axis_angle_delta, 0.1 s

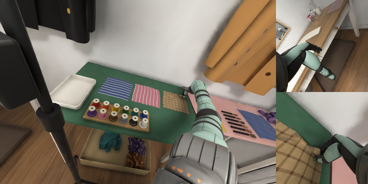R 185 -891 13, 0 0 -100, 29 -96 0, 11, tips 12 17 105, 18 40 105, 3 41 106. L 666 220 168, 0 0 -100, -99 -16 0, 81, tips 13 10 103, 18 -89 104, 3 -89 105. Base. Head -55 30. Camera 210 -75 499, 31 -71 -63, -78 -57 26

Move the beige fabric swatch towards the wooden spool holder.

right position: 0.0 0.0 -0.3; rotation: 0.94 0.33 -0.07 0.2; gripper: 0.0; thumb: 0.1 2.0 -0.5; index: -0.2 -1.0 -0.4; middle: 0.1 -0.5 -0.3
left position: 0.0 -0.1 0.0
base: 0.0 0.0 0.0
